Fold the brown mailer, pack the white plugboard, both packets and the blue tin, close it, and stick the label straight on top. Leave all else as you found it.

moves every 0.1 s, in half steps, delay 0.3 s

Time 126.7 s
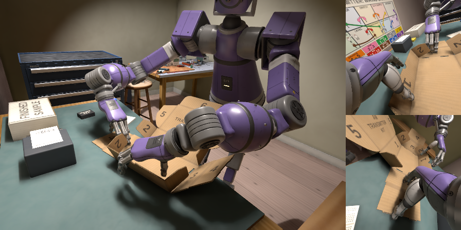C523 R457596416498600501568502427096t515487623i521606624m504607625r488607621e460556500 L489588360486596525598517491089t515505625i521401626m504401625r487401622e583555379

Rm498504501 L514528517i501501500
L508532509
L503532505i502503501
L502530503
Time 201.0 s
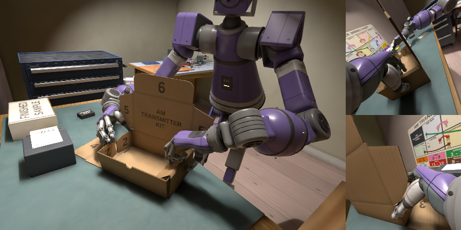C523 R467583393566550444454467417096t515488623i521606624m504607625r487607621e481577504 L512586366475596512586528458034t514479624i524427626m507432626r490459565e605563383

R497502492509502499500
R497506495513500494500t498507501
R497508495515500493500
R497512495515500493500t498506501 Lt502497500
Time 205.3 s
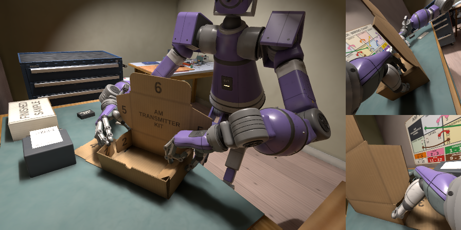C523 R466583392566555448453476415096t515489622i521606624m505606625r486608621e478574504 L512586366475596512586528458034t514479624i524427626m506431626r490459565e605563383

Lm501501499
hold
Rr512490502 Lt500497500
hold
Rt498504500 Lm500500501
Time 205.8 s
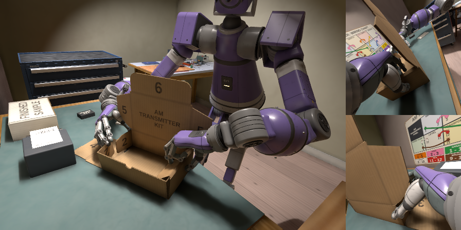C523 R466583392565555448453476415096t515488622i521606624m505605626r487608621e478574504 L512586366475596512586528458034t514479624i524427626m506431625r490459565e605563383

Rm484502498
Rt498504501m483502498 Lt501497500
Rt498504501r512489502
Lm499501500
Rm483503497
Rr512489502
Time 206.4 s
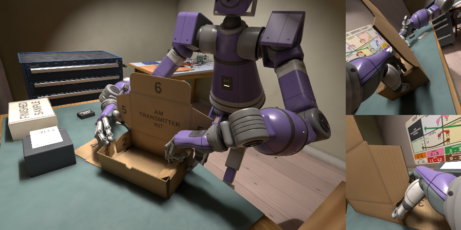C523 R466583392565555448453476415096t515489622i521606624m505605626r487608621e478574504 L512586366475596512586528458035t514479624i524427626m507431626r490459565e605563383

Rr512488502
Rm482503498 Lt501496500
Lm500501499
Rm482504498
Rr512487502
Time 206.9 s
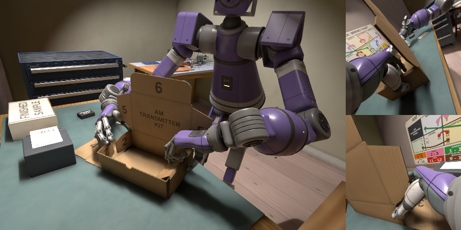C523 R466583393565555448452476415096t515489622i521606624m505606626r487608621e478574504 L512586366475596512586528458034t514478625i524427626m506431625r490459565e605563383

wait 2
Rm481503497 Lm501501500
R504514500508498495500t498508501i500496501m482499497r511483501
R507516503511498491500 Lt502497499
R508518505511496491500t498506501m482499498r511482501 Lm500501500
Rr510483501
Rm483506498r510483501
Rm483508497
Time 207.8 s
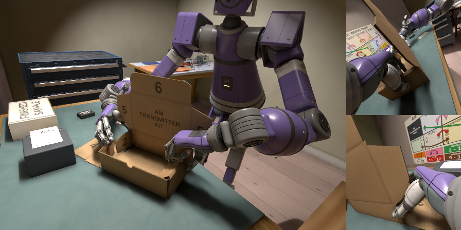C523 R466583393566555448451478415093t515493623i521602625m504600625r488605621e477574505 L512586366475596512586528458034t514478624i524427626m507431625r490459565e605563383

Rm483510497r510484502
Rt500504501m483511497 Lm499501500
Rt501504501m483512497
Rm483513496r509483502 Lt501496500
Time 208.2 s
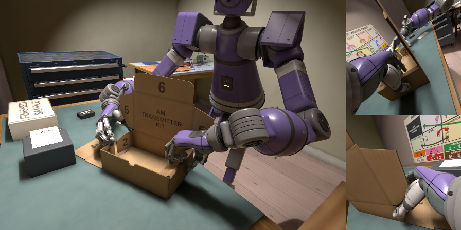C523 R466583394567555449452479415093t513491623i521602625m503597626r488604621e477574505 L512586366475596512586528458035t515479624i524427626m506431626r490459565e605563383

Rm483514496
Rt501503501m483515496
Rm483516495r509482503 Lt500495499
Rt502503500m483517495
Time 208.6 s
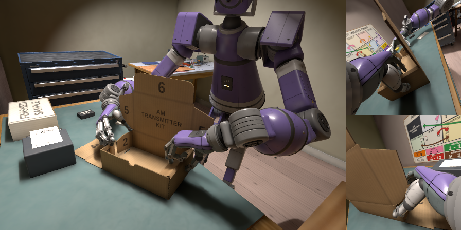C523 R466583394567555449452479415093t514492623i521602625m503598626r488604621e477574505 L512586366475596512586528458035t515479624i524427626m506431626r490459565e605563383

Rt502504501
Rm483517495 Lm501500500
Rm483518495r509480502
Rm483518494 Lt502495499
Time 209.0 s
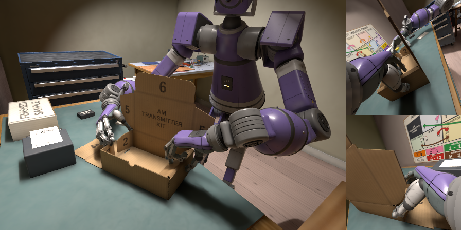C523 R466583394567555449452479415094t515492623i521602625m503599626r488605621e477574505 L512586366475596512586528458035t513479624i524427626m506431626r490459565e605563383

Rm483519494
R504516495507498496500r508479502 Lm500501499
Rm483519493
Rm483520493r508478502
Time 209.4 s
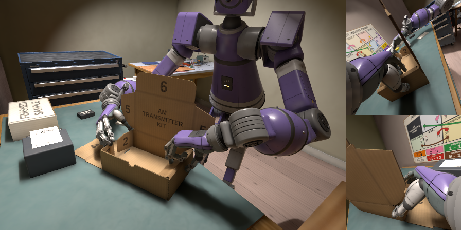C523 R466583394567555449452479415095t516491623i521602625m503600626r488605621e477574505 L512586366475596512586528458035t513479624i524427626m506431626r490459565e605563383

hold
Rm483520493r507478502 Lt503495499
Rr507478502
Rt500504501 Lt503495500
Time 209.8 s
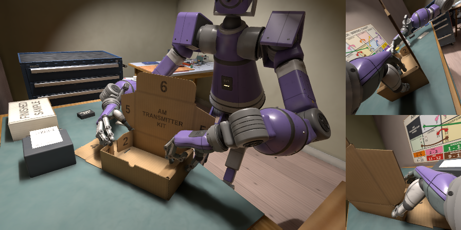C523 R466583394566555449451479415096t516491623i521602625m503602625r489605621e477574505 L512586366475596512586528458034t514479624i524427626m506431625r490459565e605563383

R505516497504500495500m484519493r506477502 Lm499501500
R507514496502504496500
R507512496501504497500
hold
R503510498m485519493r506476503 Lm500500501
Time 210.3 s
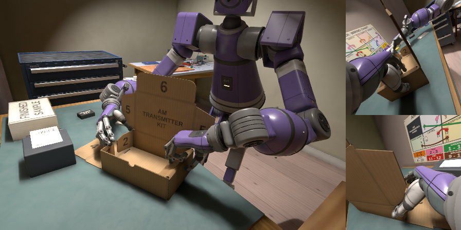C523 R466583394566554448451478416096t515491623i521602625m503602625r489605621e478574506 L512586366475596512586528458034t514479624i524427626m506431625r490459565e605563383

Rt500505501
hold
L498500501502500503500t502500500i500496500m500492500
Rm486519493r506475502 L497498502505500508500t502501500m501491500r500500501
R502510496r505474502 L497498502509500513500m501492499
